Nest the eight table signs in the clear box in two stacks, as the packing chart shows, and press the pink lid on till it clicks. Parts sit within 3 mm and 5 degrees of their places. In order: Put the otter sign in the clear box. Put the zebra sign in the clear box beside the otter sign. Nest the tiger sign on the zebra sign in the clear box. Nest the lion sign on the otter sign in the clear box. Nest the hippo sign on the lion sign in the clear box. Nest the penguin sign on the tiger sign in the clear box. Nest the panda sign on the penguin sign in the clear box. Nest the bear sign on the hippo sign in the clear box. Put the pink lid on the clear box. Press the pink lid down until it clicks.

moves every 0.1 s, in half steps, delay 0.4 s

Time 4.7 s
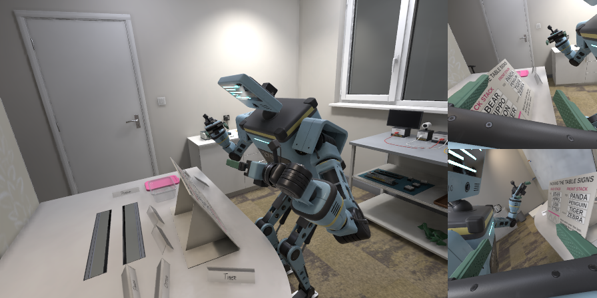C517 R486565564525507403408532478110e514624636 L511563423444507583578539549110e592614399

hold
R500496500 L500494500
R500484500e500484500 L501482501e506480497
R501468501e500468500 L501466501e510460496
R501456501e499458501 L503454500499500501500e509450494
R500446500499500501500e490452504 L500448500e504446493
R500450500e493454504 L500452500e503450497
R500456500e499458501 L500456500e503454500
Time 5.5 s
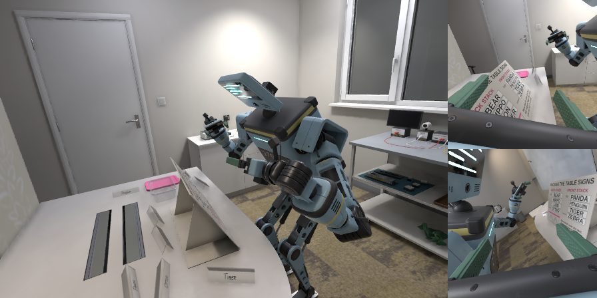C517 R486562564525506403408532478110e513622637 L511560424445507583578539549110e593613399

R500460500e501460499 L500458500e504456501
R500460500e501460499 L500458500e506454500
R500460500e501460499 L500460500e507456502
R500460500e501460499 L500462500e506456503
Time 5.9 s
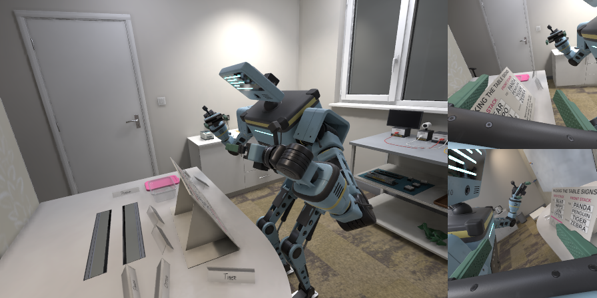C517 R487551565525506403408531478110e512612637 L512549424445507583578540549110e594601398

R500462500e504460499 L499464499e507456504
R500472500e511464497 L499472499e510458507
R499488499501500499500e514476497 L499490499501500499500e511472506
L497502500
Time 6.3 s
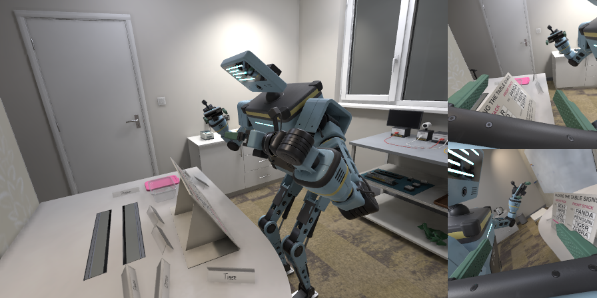C517 R487542565525506403408531478110e512603637 L512540424445507583578540549110e595591398

hold
hold
hold
R500498500
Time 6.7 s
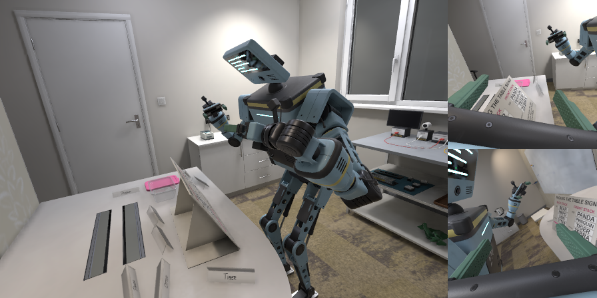C517 R487537564525506404408532478110e514596637 L511536423445506583578539549110e597582399

R494500494503502500460
R485502484510506502460
R472502471515508505460
R460502458521512505465
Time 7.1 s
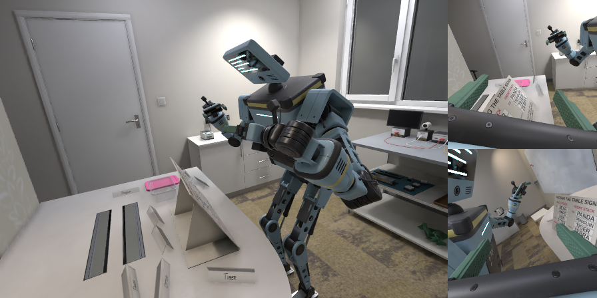C517 R486537564525506403408532478110e514596637 L511536423445506583578539549110e597583399

R454504453525516503500
R453504451527516505500
R453504451525516506500
R451504450525516506500
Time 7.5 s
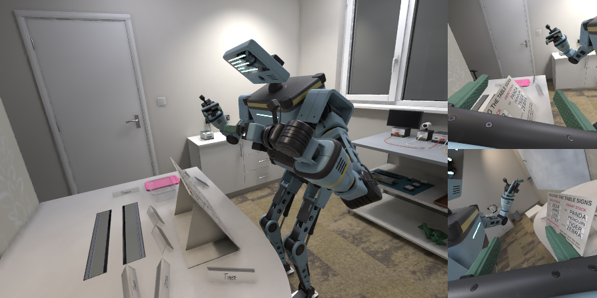C517 R482538560521515403406532485069e511591639 L511536423445506583578539549110e597583399

R457504455524514505500
R467502466518512505500e476406515
R472502474515512505500e476440498
R473502478514510503500e468474481
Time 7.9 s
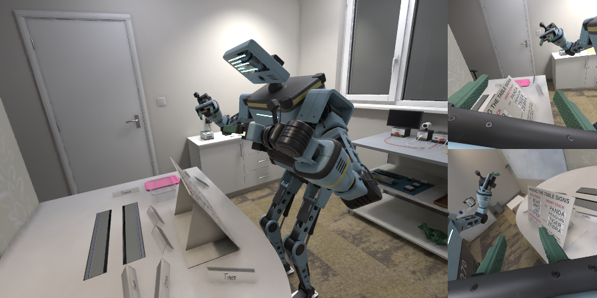C517 R472539549509535407404529502055e502574646 L511536423445506583578539549110e597583399

R469502474514510503500e451504458
R464504465518512505500e435522435
R460502461521514505500e429514421
R457502458524514505500
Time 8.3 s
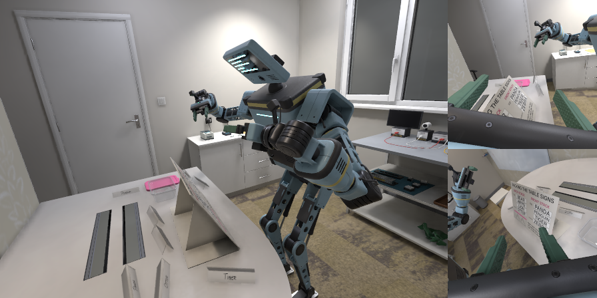C517 R464539541499549413404525515055e495553649 L511535423445506583578539549110e597583399

R454502455525516506500
R453500454527516508500
R454502455528516506500e452464421
R454502455528516506500
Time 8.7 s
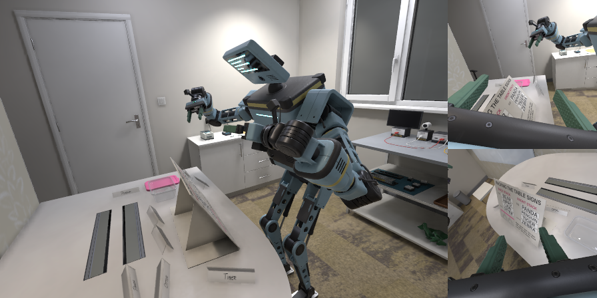C517 R456540534491561421406520526055e482556636 L511536423445506583578539549110e596583399

R455500460525516506500
R465502467518512505500
R476502478513508504500
R489500491507504502500
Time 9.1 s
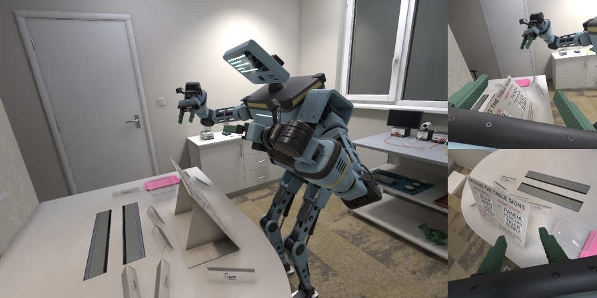C517 R446541524479575438409509541055e469551618 L511536423445506583578539549110e596583399

hold
hold
hold
B500500501
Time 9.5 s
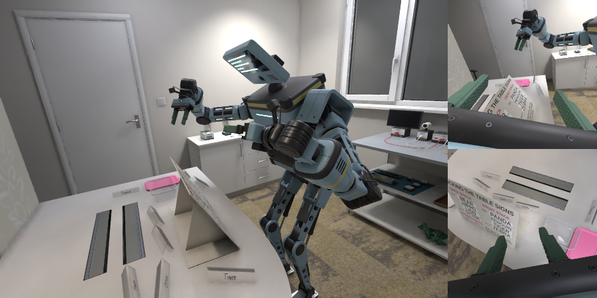C517 R439541517472582450412500548055e464545605 L511536423445506583578539549110e597583399

B502499506
B506498516
B509497526
B513495536
B516494544
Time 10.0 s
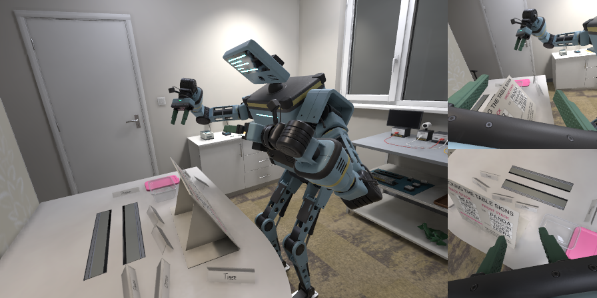C517 R439541517473582450412500548055e464545604 L511536423444506583578539549110e597583399

B518494552
B521493559
B523492566
B525492571
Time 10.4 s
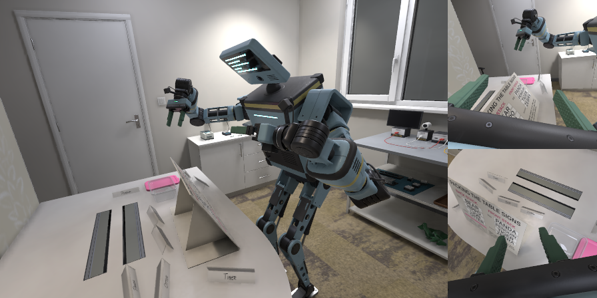C517 R436541503477582448408500540055e455545594 L517536416437506577573539556110e603583400

B527492574
B528491577
B528491579
B528491579
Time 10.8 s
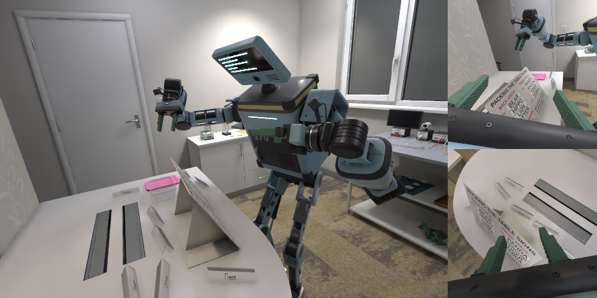C517 R435541474487582444402500522055e437545568 L530536404424506564561539569110e617583404

B527491578
B527491575
B526492572
B524493567
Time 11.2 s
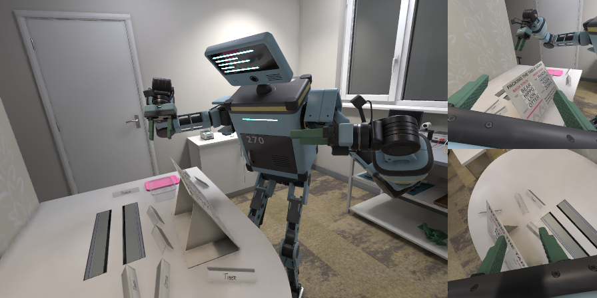C517 R440541437501582443400500498055e420545530 L550536392410506544543539581110e634583412

B522493562
B519493555
B516494547
B513495538
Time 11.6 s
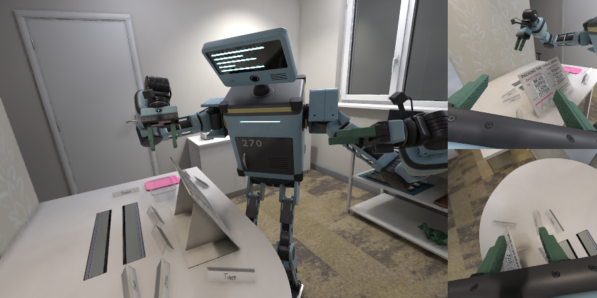C517 R454541404514582445403500475055e413545489 L571536385403506523523539589110e648583424

L501500501 B510496529
B507498520
B504499510
hold
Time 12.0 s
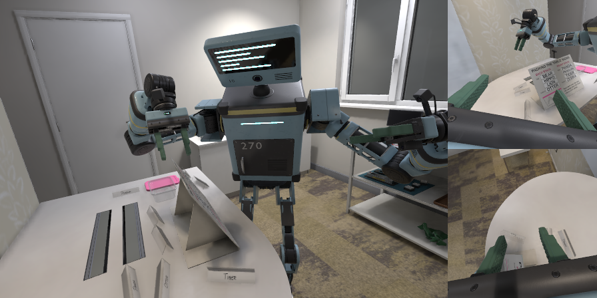C517 R468541384523582448408500460055e414545459 L586536383400506507509539592110e657583435

hold
hold
hold
hold
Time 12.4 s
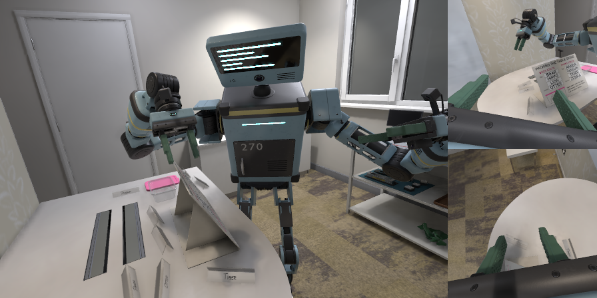C517 R473541377525582449410500456055e416545447 L591536383400506502504539592110e660583440

R492518500503502503500
R482538501506506506500
R472560502510508507500
R466574502513510510500
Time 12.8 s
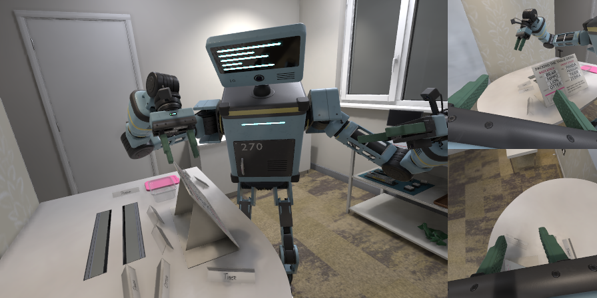C517 R473541378525582449410500456055e416545447 L591536383400506502504539592110e660583440

R463580502511510511500
R462580504511510511500
R460580502514512512500
R462582501514512512500
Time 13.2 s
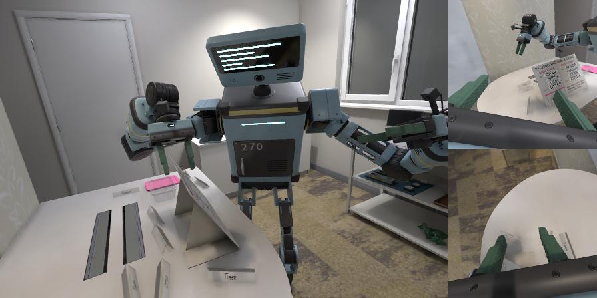C517 R468551378519586453408498460055e414547449 L591536383400506502504539592110e660583440

R463582502511510511500
R462580504511510511500
R462578504514512512500
R463580502513512510500
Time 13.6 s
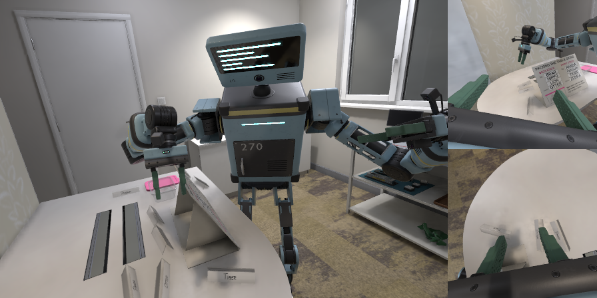C517 R460569378508591460406494467055e412553454 L591536383400506502504539592110e660583439

R469582502510508510500
R473580504507506507500
R480580502
R486582500
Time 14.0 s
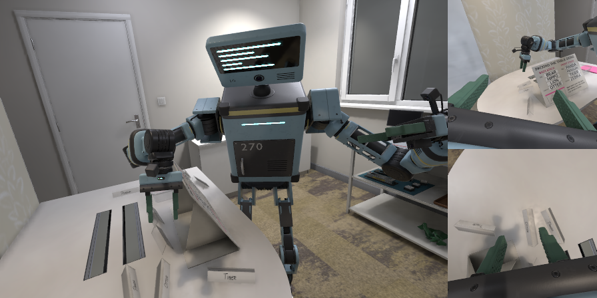C517 R451587379496595469404488475055e411558456 L591536383400506502504539592110e660583439

R489582500
R489580500
R490564501
R493544501
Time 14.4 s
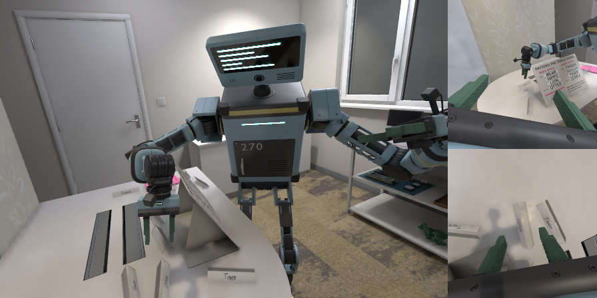C517 R446605379492596473404485478055e411563459 L591536383400506502504539592110e660583440

R497522500
hold
R500500500
hold
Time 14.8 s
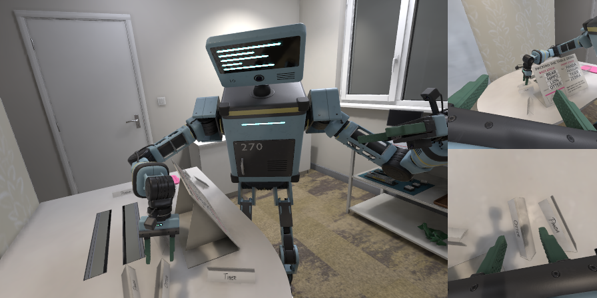C517 R443620379492596473404485477055e412569462 L591536383400506502504539592110e660583440

R500500500e497492497
Re494478494
Re490466493
Re490462490
Re493462490
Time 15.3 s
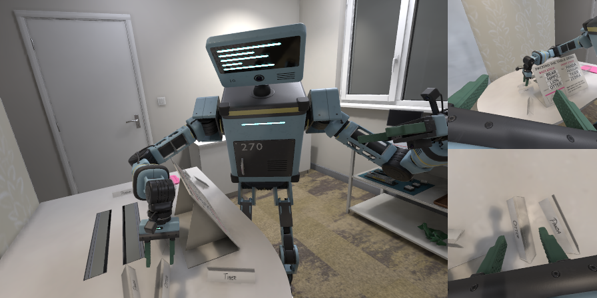C517 R443622379491596473404485477055e412570463 L591536383400506502504539592110e660583440

Re493460490
R500500500e494464491
Re496466490
Re499460487
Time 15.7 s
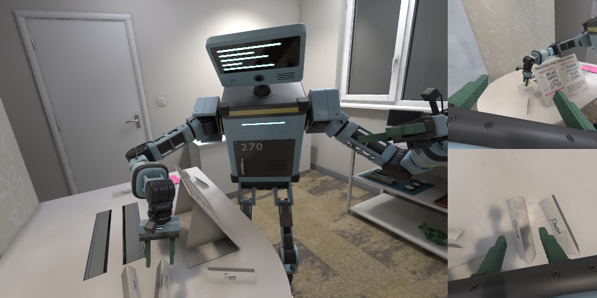C517 R443623379491596473404485478055e410564461 L591536383400506502504539592110e660583439

Re500462489
Re502464487
R501502501e503462486
Re504464487
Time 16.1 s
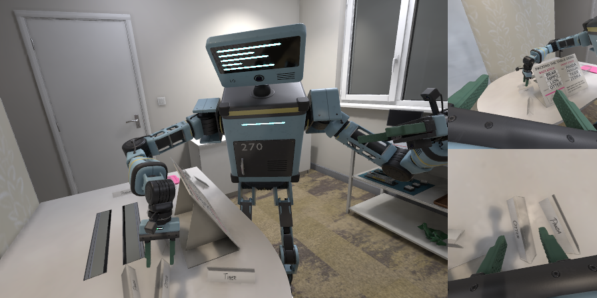C517 R443622379491596473404485478055e409556459 L591536383400506502504539592110e660583439

Re504464490
hold
hold
hold
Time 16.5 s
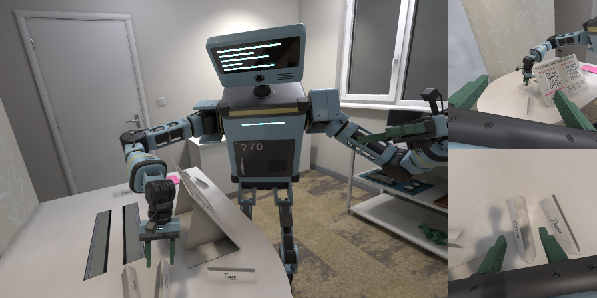C517 R443623379491596473404485478055e409547457 L591536383400506502504539592110e660583439

R500504500e503494494
R499524499
R496548496501502499500
R496572493
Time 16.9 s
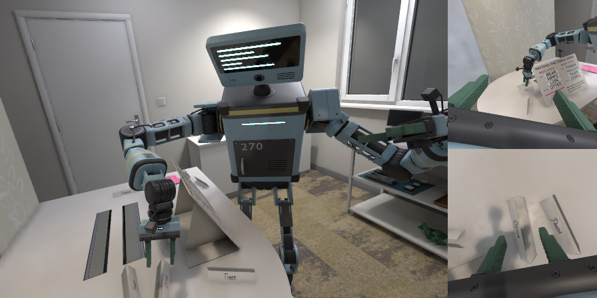C517 R443622379492596473404485478055e409543456 L591536383400506502504539592110e660583440

R496580490
R500564492
R502540493
R501518496
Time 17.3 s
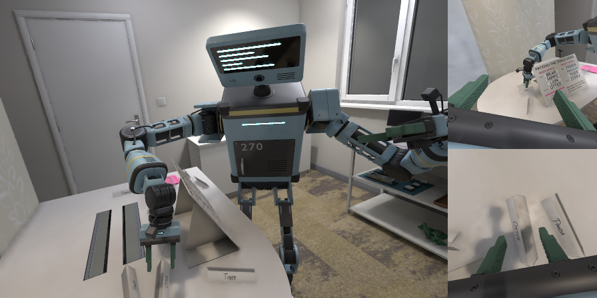C517 R443626379491596473404485478055e411544454 L591536383400506502504539592110e660583439

hold
hold
hold
R500514497
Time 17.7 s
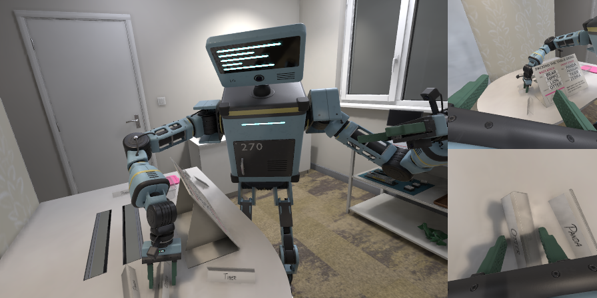C517 R442640377492596474403486478055e414551451 L591535384400506502504540592110e660583439

R500510497
hold
hold
hold
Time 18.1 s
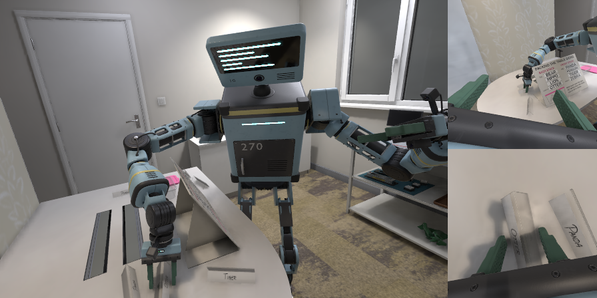C517 R442640377493596474403487478055e414551451 L591536384400506502504539592110e660583440

R501510496500502503497
hold
R499510496497500503497
hold
R496510496497502503497
hold
R493510496500502503497
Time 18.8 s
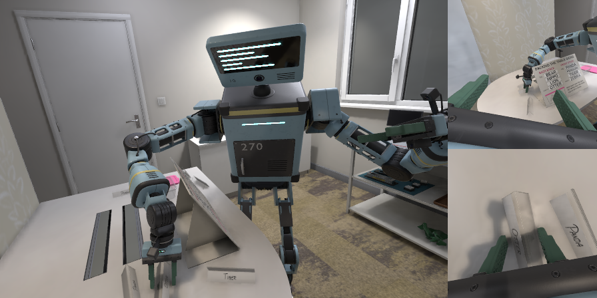C517 R443640377492596475403487478052e414551450 L591536384400506502504539592110e660583440

hold
R490508496497502503497
hold
R490500496
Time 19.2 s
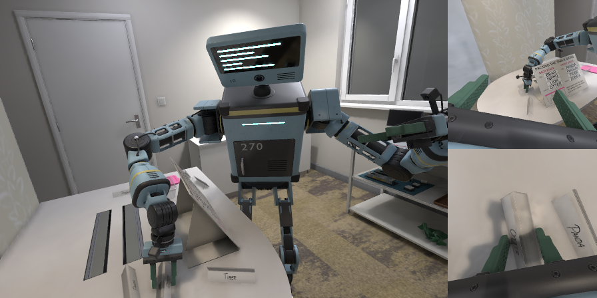C517 R443640377493596474404486477046e414551451 L591536384400506502504539592110e660583439

R490484496
R496458496e494474503
R500432500e490462507
R501422501
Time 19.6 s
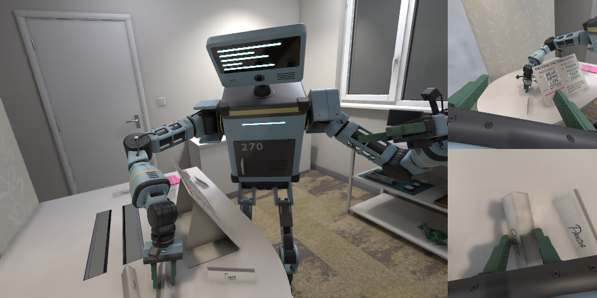C517 R443640377493596474403487477042e414551451 L592536384400506502504539592110e660583439

R500422500
R499430499
R500446500
R500468500
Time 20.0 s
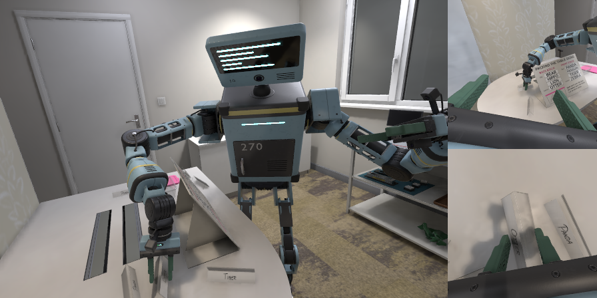C517 R442632377492596473403485478042e412546452 L591535383400506502504539592110e660583439

hold
hold
hold
B499499498
